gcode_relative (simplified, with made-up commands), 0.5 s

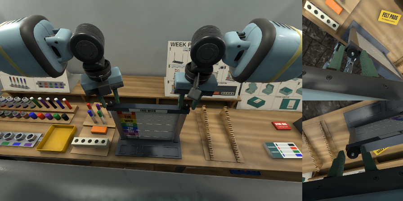R 398 -101 293, 0 0 -100, 3 100 0, 36. L 394 170 293, 0 0 -100, 45 -89 0, 36. Base. Head 4 48. Camera 110 5 627, 67 5 -74, 7 -100 0

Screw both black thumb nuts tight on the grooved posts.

T1 G91 G1 X-0.2 Y0.1 Z-1.0 A0.2 B-0.1 C29.9 S14.6
T2 G91 G1 X-0.3 Y-0.1 Z-0.8 A0.1 B0.0 C30.0 S13.9
